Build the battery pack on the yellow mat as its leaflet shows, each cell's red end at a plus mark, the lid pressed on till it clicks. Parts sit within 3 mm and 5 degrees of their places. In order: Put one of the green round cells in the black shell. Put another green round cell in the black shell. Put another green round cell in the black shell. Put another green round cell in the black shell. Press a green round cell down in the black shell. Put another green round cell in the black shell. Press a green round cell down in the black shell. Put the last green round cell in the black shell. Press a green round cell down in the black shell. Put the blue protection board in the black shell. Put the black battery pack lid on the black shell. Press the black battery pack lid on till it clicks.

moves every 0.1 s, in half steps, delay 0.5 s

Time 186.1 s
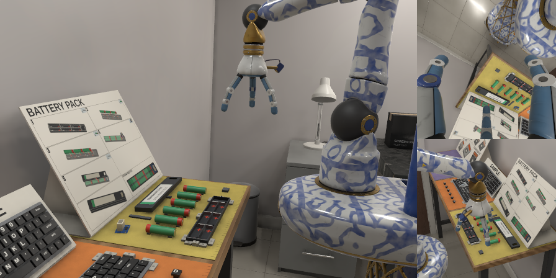C513 R534535522500600500482500402142t500418647i571541647m429541647e606454490

hold
R495502491t500506500i495497500m505497500
R489506478t500512500i490494500m510494500
R480512458t500511500i490494500m510494500
R468516439500502500500t500509499i491495499m509495499
R458522420t500506500i491495500m509495500
R453526410498502501500t500505500i490495500m510495500
R451528402498502501500t500506500i490494500m510494500
R450530400t500507500i490494500m510494500
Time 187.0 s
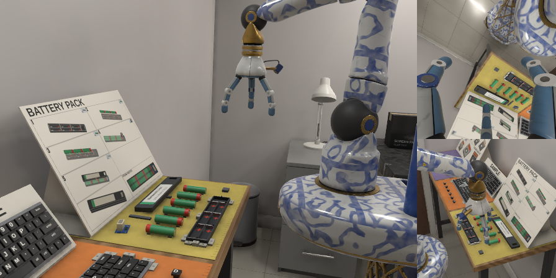C513 R531536517500600500482500402126t500429647i562536647m438536647e605454489

R448530400498502501500t500508500i490494500m510494500
R448530400499502502500t500508500i490494500m510494500
R448532400499502502500t500508500i490494500m510494500
R448534400498502501500t500508500i490494500m510494500
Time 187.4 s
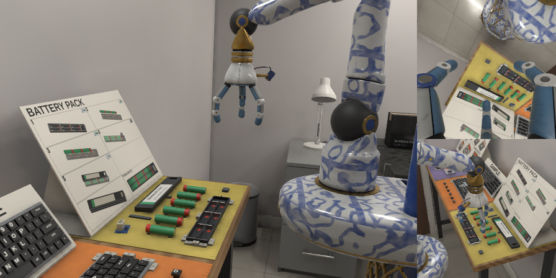C513 R521542499501600501480501402105t500436647i551530647m449530647e597453486

R448534400498502501500t500509500i489494500m511494500
R449536402499502502500t500510500i489494500m511494500
R449536402t500512500i494497500m506496500
R449538402497502503500t500512500i495497500m505497500e443528439
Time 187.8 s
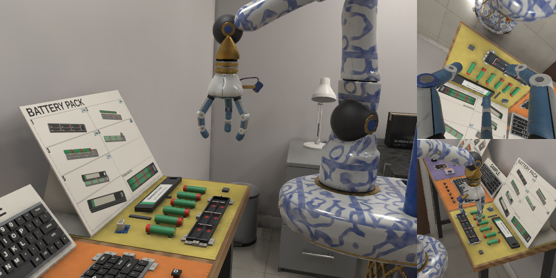C513 R510548477501600501479501402080t500446647i539523647m461523647e584453478

R454540411t500512500i497498500m503498500
R459538424t500501499i497498499m503498499
R469532444t500509497i486492495m514492495
R479524462t500503500i499499500m501500500
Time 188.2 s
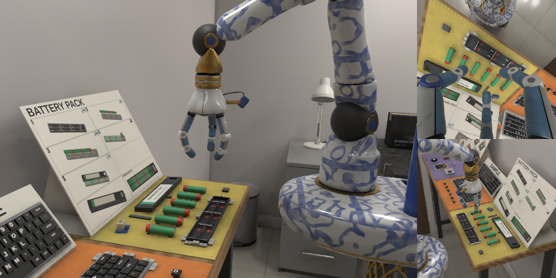C513 R499556456501600501477501403055t500458647i528516647m472516647e570457467

R488514481
R496504493t500501501
R499500498i503502501
R500498500500502500500t500502500
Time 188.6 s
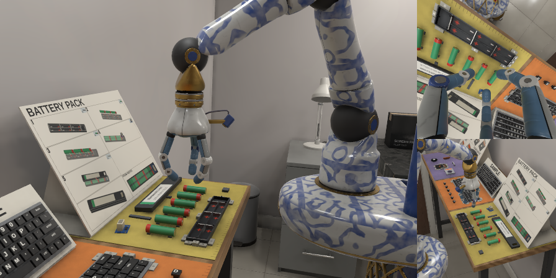C513 R490564440500600500477500403041t500467646i523513646m477513646e560463456

hold
R500500500500500500500
R500500500
R491508496
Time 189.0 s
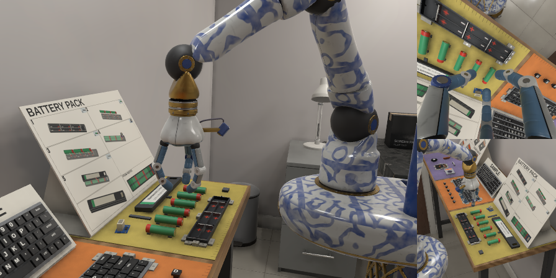C513 R489566437500600500477500403039t500471646i524513647m476514647e558464454

R478522490
R461542480
R448564471
R453568474501502502500
R468556484
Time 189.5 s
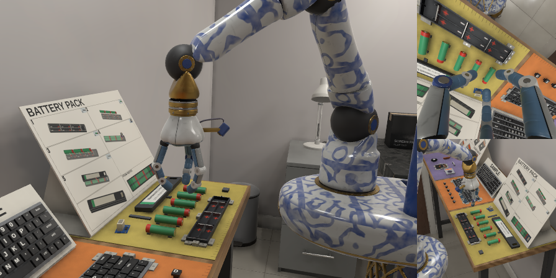C513 R489566437500600500476500403039t500472646i524514647m476514647e557465454

R486532494
R496512499
hold
hold
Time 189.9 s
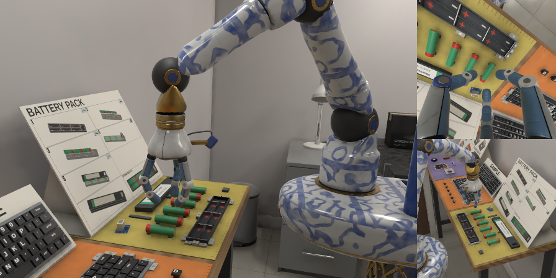C513 R480577432501600500476501403039t500472646i524514647m476514647e547474448

R500502500
R502512499500498500500
R502522499
R502528501
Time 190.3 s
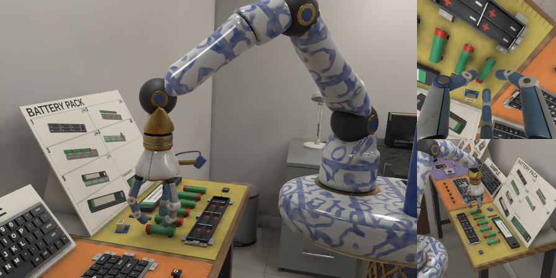C513 R477583431500600500475500403039t500472646i524514647m476514647e544477447

R501526502t500502500i498499500m502499500
R500518500i496498499m504497499
R500510500i498499500m502499500
R500504500t500502500i497498499m503498499
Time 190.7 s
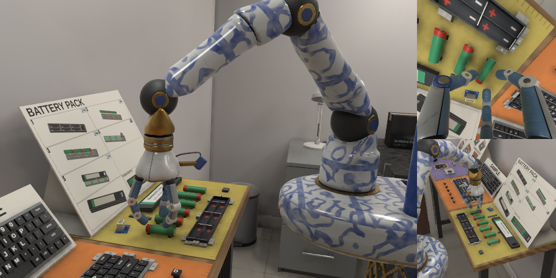C513 R477584431499600500476500403039t500472646i524514647m476514647e543478446

Rt500501500i501500500m499500500
Rt500502500i498499500m502499500
Rt500507500i494496500m506496500
Ri495497500m505497500
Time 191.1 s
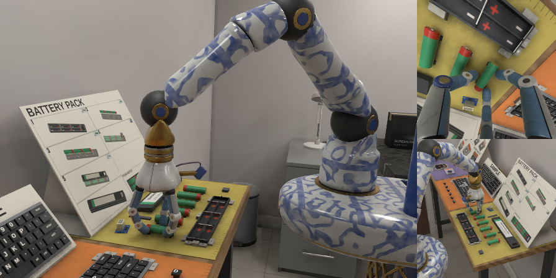C513 R477589431500600500476500403035t500474646i522513646m478513646e542479446

Rt500504499i495497498m505497498
Rt500503498i496497498m504498498
Rt500506498i495496498m505496498
Rt500506498
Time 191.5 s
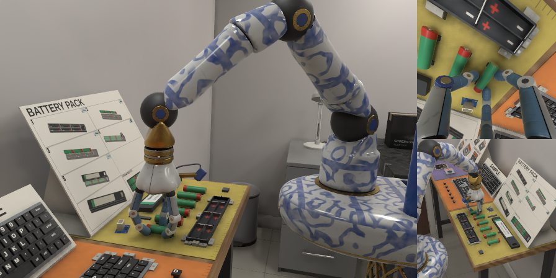C513 R477589431500600500476500403032t500476646i521512646m479512646e542479446

hold
hold
R502480499
R502458499
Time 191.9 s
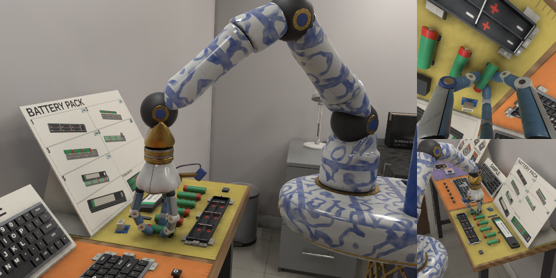C513 R477589431499600500476500403023t500479646i516510646m484510645e542479446

R504452501500508500500e523480500
R507458502501520502500
R520470503501546504500
R531480506504572505500
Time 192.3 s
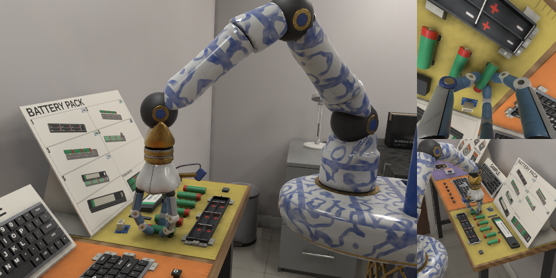C513 R477589431500600500476500403021t500479647i515510646m486510646e542479446

R537488506504588505500
R539494505506596505500
R541498505506600505500
R541502505507600502500e536504460
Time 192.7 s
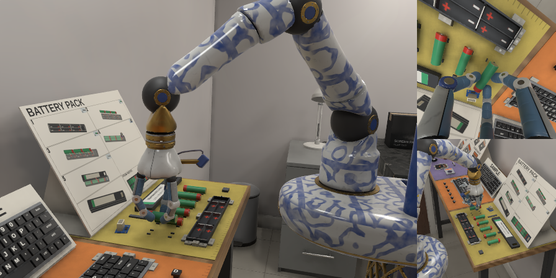C513 R478580431498600501466500406021t500479647i514510646m486510646e548474446

R539508505506598500500
R535514505506590500500
R526522505506566500500
R518524503504540501500
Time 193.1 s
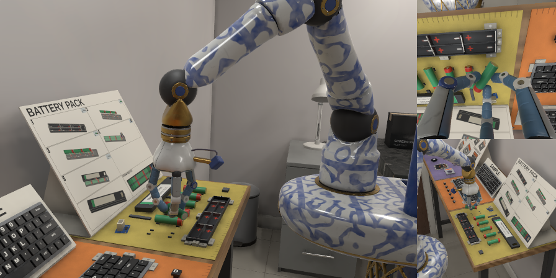C513 R486578432496600505415500447021t500479647i514510646m486510646e557471441

R509516502502520499500
R502506501
hold
hold
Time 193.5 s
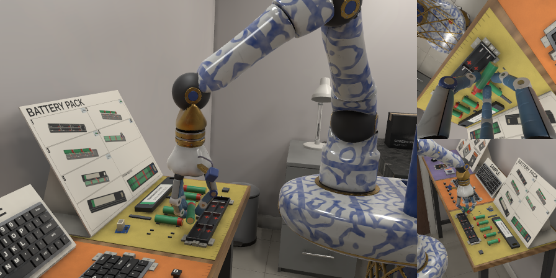C513 R495580434501599511401499512020t500479647i514510646m486510646e562473433

R500506500
R501514498498498501500
R501516498
R500514500
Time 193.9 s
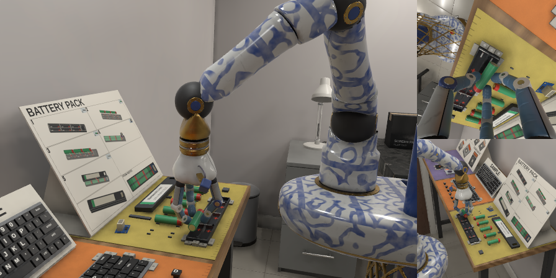C513 R496583434503599512403499526020t500479647i514510646m486510646e561475432

R500508500
R499504498
R499502496
R498500494t500505498
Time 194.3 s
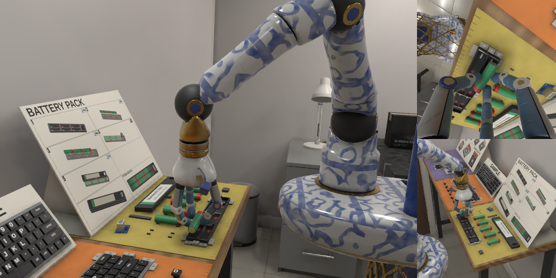C513 R496585433502599512403499525020t500479647i514510646m486510646e560475432

Rt500503499i500498499m500499499
Rt500498499i504501500m496501500
Rt500496500i508503501m493503501
Rt500496500i508503501m492503501
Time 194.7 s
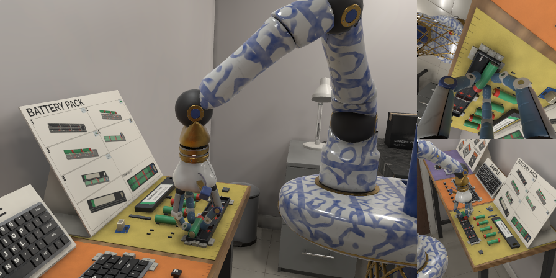C513 R496587433502599511403499524020t500479647i514510646m486510646e560476431

hold
hold
Rm499500500
hold
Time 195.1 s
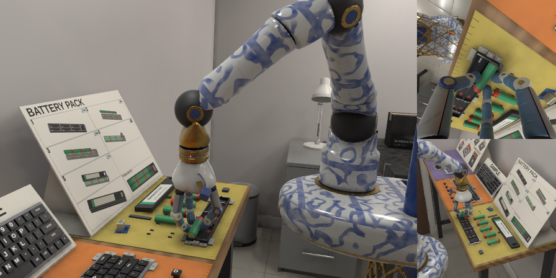C513 R496587432502599511403499524023t500478646i516510645m484510645e560476431

hold
R500478500
R499460502500504500500t500497500i502501500m498501500
R493460506498520501500
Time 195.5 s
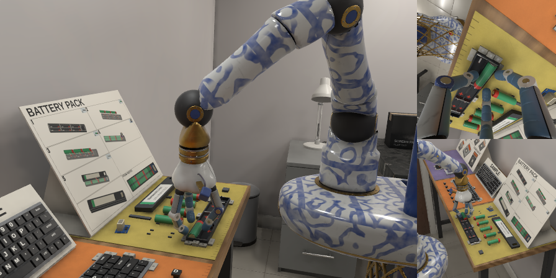C513 R496587432502599511403499524035t500475647i523513646m477513646e560476431

R487474512498540501500e499502498
R477486521496572501500e487512491
R471492529493596504500e481516491
R468496534493608506500
R466498535494610508500
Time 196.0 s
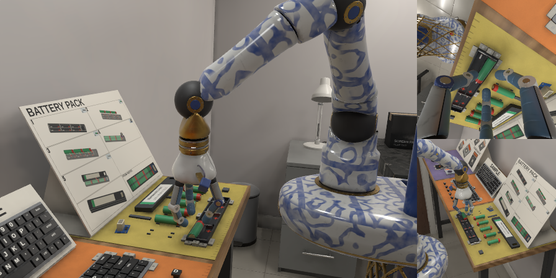C513 R496581433502599511405499530038t500473647i524514646m476513646e562474433

R466504535496610509500
R470510532498606509500e484528480
R478518523500582506500e486528479
R485522515499552504500e487522485
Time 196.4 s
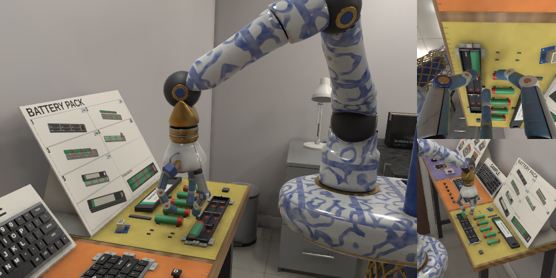C513 R490579438505600504442500582040t500472647i524514646m476514646e558477431

R492514509501526502500
R499504502501508502500
hold
hold
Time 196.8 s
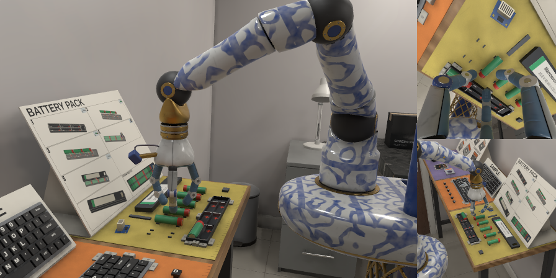C513 R484581445501600500513500599040t500472647i524514646m476514646e554482428

R501512502500498500500
R502524501
R502528501500498500500
R500526500t500503500i498499500m502499500
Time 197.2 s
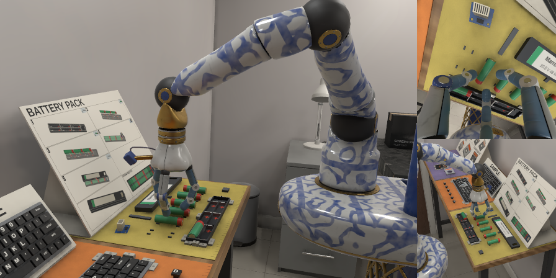C513 R483583445500600500524500597040t500472647i524514646m476514646e554484427

R500518500t500503499i497498499m503499499
R500510500t500505498i494497498m506497498
R500504500t500501500i499500500m501500500
R500502500t500503499i496498499m503498499
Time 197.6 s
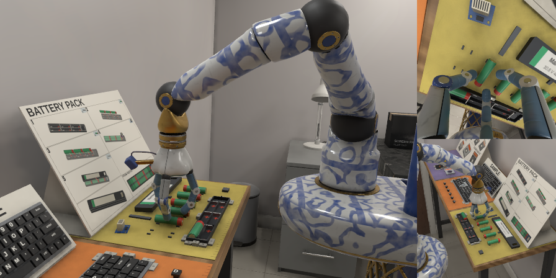C513 R483587446500600500523500597040t500472647i524514646m476514646e552485426

Rt500499501i502501501m498501501
Rt500501500i498498500m502499500
Rt500500501i500500501m499500501
Rt500506501i495497501m505497501
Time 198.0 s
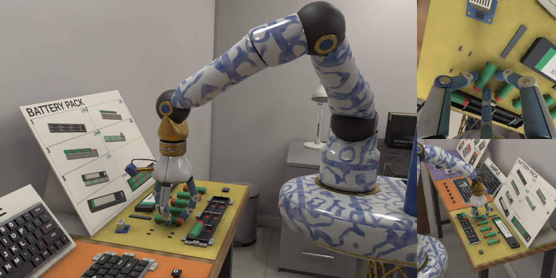C513 R483590446500600500522500597031t500476645i520512645m480512645e551486426

Rt500508501i494497501m506496501
Rt500503499i496497499m504498499
Rt500503497i496497497m504498497
Rm502498497
Rt500507498i494495498m506496498
hold
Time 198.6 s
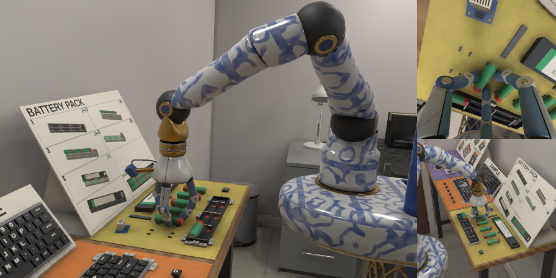C513 R483590446500600500522500597027t500478647i519511647m481511647e551486426

hold
hold
R500480500
R500460500498498501500
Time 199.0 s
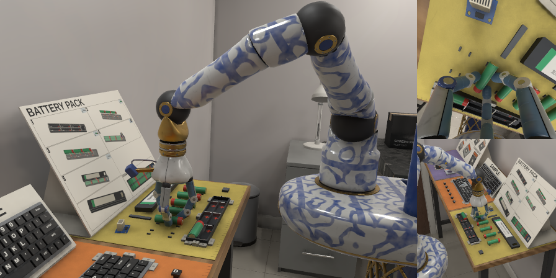C513 R483590446500600500522500597022t500479646i515510645m485510645e551486426

R504452501500492500500
R507456502499482498500
R516468504501456496500
R527480507501432496500e515472523
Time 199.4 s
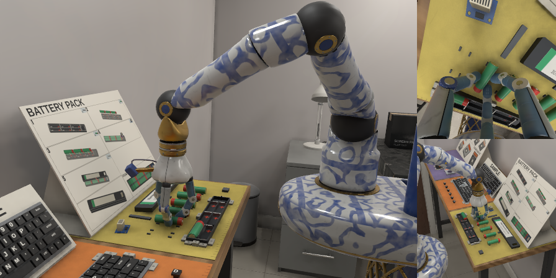C513 R483589446500600500523500597018t500479647i513509646m488509645e552486426

R534490509502414493500e515472525
R538496510502406493500e515470529
R538498510504402493500e517470529
R538502510505402494500e518472526
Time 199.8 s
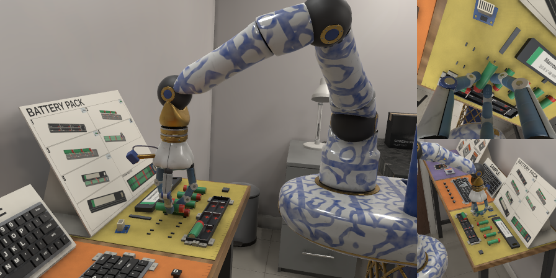C513 R484580446500600500512500599018t500479647i512509646m488509645e555480430

R538508510505406494500e519476524
R536514508505414496500
R527520507505436496500
R516522504504460499500
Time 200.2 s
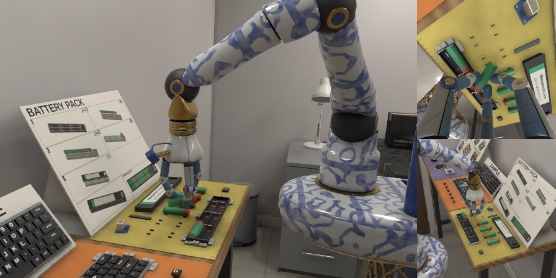C513 R492578448504600502450500586018t500479647i512509646m488509645e559473436

R507516502502482499500
hold
hold
hold
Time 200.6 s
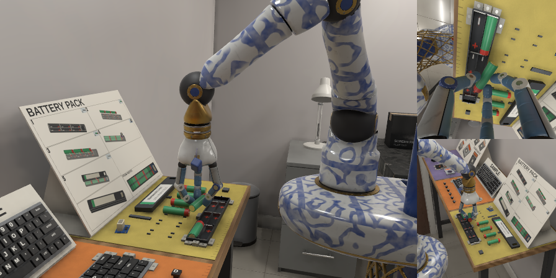C513 R499580450503600508407499537018t500479647i512509646m488509645e562469440

R500508500
R500516500498502501500
R500516500
R500512500
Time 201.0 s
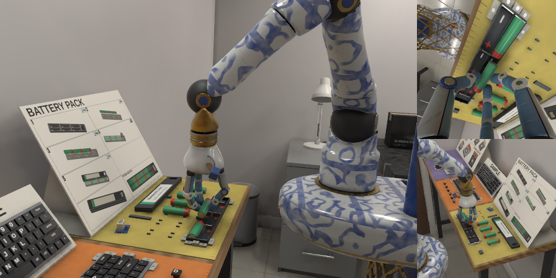C513 R501583450502599510403500525018t500479647i512509646m488509645e562469440

R500508500
R499504498
R499502496
R498500494t500505498i498497498m501497499
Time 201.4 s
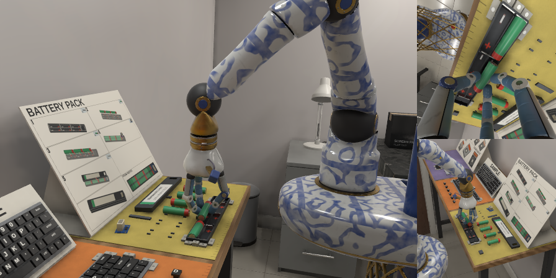C513 R501586450502600509403500526018t500479647i512509646m488509645e561470440

Rt500502500i499499500m500499500
Rt500499500i501500500m499500500
Rt500499500i502501500m499501500
R500500500t500498499i503501500m498501500
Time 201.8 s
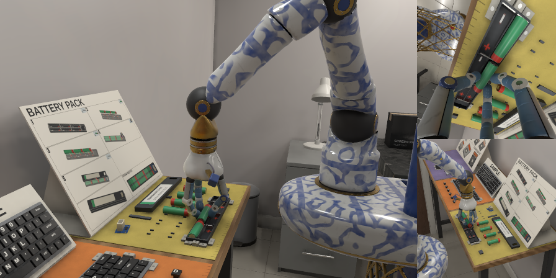C513 R500587450502600509403500526018t500479647i512509646m488509645e560471439

Rt500498499i503501500m497502500
Rt500496500i507503501m493503501
Ri507503501m493502501
Rt500499500
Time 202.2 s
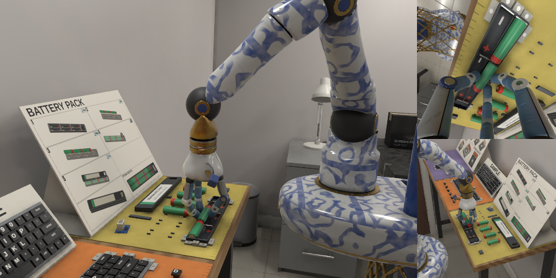C513 R500587449502600509403500526020t500478648i512510646m487510645e560471439

hold
Ri502500500m498500501
hold
Rm499500500
